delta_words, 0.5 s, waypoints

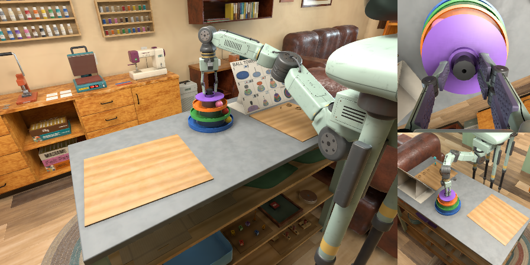R 35 337 1043, 0 100 0, -100 0 -5, 44. Base. Camera 521, -3 48 87, 100 6 0

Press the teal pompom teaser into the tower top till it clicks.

R right 2 up 18 ccw 29
